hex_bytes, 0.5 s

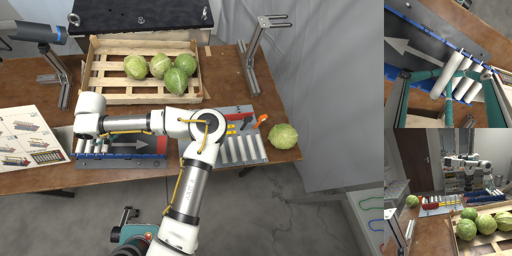R -366 783 297, -24 97 0, -97 -24 -1, 23, tips 0 -22 199, 12 10 198, -12 10 198. Base. Camera 868, 3 91 41, 100 -3 0

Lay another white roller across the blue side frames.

7F87D38F7800800800F41800800800800800800800800800800800800
